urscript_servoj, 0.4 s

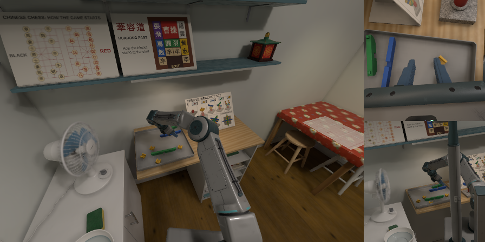R joints -11 65 45 62 -76 83 -62, 691 246 117, 31 -48 -82, -83 -56 1, 36. Torso joints 550. Base. Camera 10 155 746, 80 5 -60, 6 -100 0
servoj([-0.1959, 1.1382, 0.7939, 1.0907, -1.3338, 1.4562, -1.0786])
rq_move(172)
set_torso([0.550])
set_base([0.000, 0.000, 0.0000])

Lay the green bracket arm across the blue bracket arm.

servoj([-0.3454, 1.2509, 0.8027, 0.8887, -1.3469, 1.4754, -1.1299])
